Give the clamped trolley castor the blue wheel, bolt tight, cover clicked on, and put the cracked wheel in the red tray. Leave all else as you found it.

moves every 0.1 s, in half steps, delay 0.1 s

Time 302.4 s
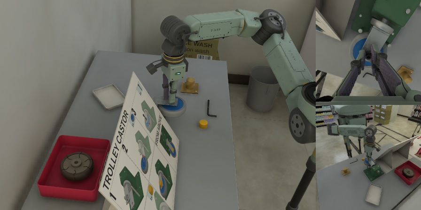C539 R517683478500600502471498596011e598636515

R500506500498550500500
R500506500498536500500e503508506
R500506498498520502500
R500506498498508500515
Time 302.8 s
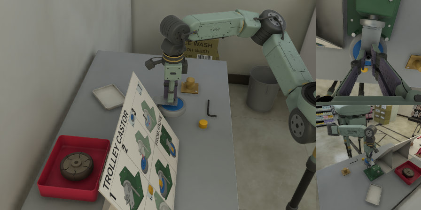C539 R517683478501600502502498600011e597637516

hold
hold
hold
hold
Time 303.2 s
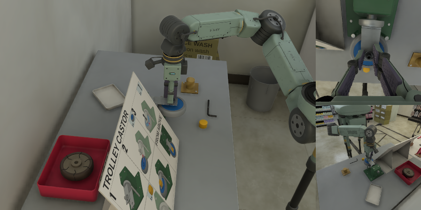C539 R517683478501600501503499600026e597637516

hold
hold
hold
R500486500500500502489
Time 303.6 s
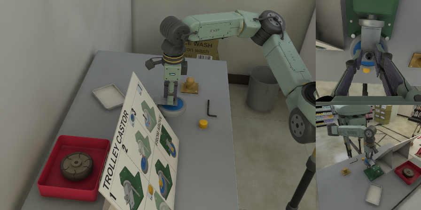C539 R517684478501600501503499600026e597637516

R502472500500498502500
R506470503500488500500
R513480508500476500500
R529488519500460500500
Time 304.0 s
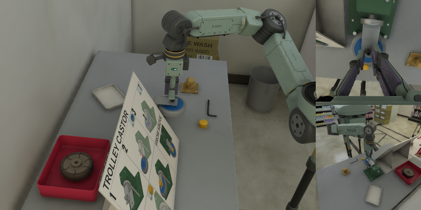C539 R518679479500600501495499600015e599636516

R543492525500448500500
R557500533500442498500
R563508538500440498500
R566514540500440498500e572516515
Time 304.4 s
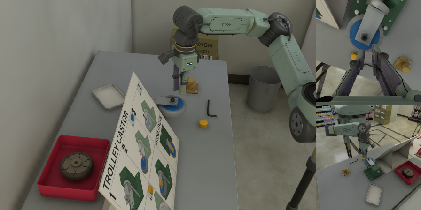C539 R531679486500600501452499588015e609642520

R568518540500440500500e580510510
R570524540500438500500e587508505
R567532538500438498500e581518504
R565540538500438498500e580514498
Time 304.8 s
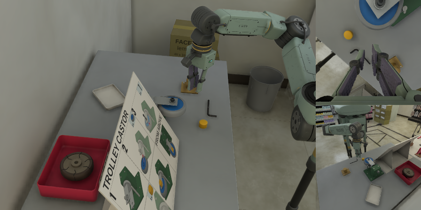C539 R543683494499600501422499562015e626645522

R561548537500440498500e576524498
R552560532500444500500e570524495
R541568525500450500500e556526495
R524556515500464498500
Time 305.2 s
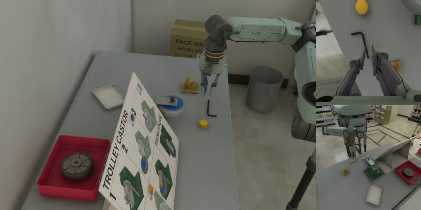C539 R554695500500600500404500526015e641650522

R511542507500478498500
R502522502
R500508500500498500500
hold
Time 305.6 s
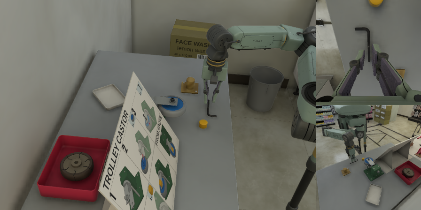C539 R556701501500600500401500517015e643654522

hold
R500516500500498500500
R500530498
R500538498500498500500
R498534500500498500500
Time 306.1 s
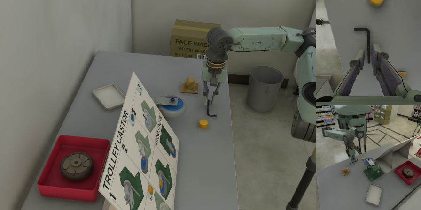C539 R556705501500600500401500516015e643656523

R500524500
R500518500
R500508500
hold
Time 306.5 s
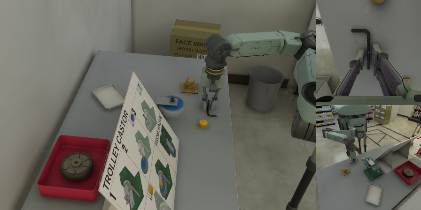C539 R556709501500600500401500515015e643658523

R500506500500500500492
R500506500500500500492
R500506500500500500492
R498506500500500500490
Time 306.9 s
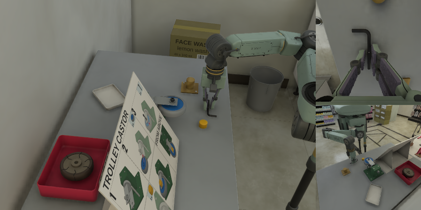C539 R556709501500600500401500515007e643658523

hold
hold
hold
hold
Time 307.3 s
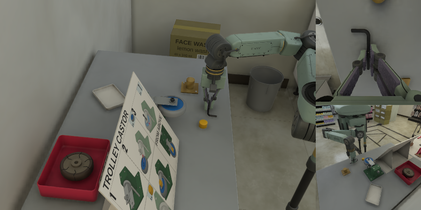C539 R556709501500600500401500515006e643658523

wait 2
R500490500498500502500
R498474500499498504500
R490452497496496515500
R477440493489494526500
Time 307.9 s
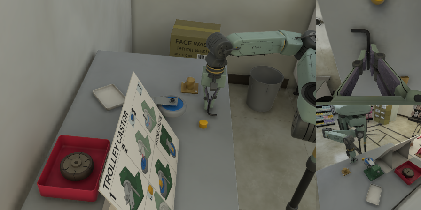C539 R555706501498600500401498514006e644657522

R462440489483490538500
R452446486480488547500
R446450489481488553500
R446454491481486555500
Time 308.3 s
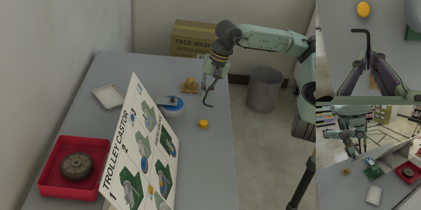C539 R545692498466593484406467508006e650668522

R451460494483486555500
R455462496483488557500
R455460496487490558500
R457462497491492558500
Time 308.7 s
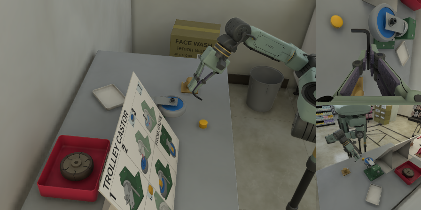C539 R537685497439573471422438506006e652689520

R457460495495494559500
R459462493500496561500
R458462489504500560500
R456466485508504560500
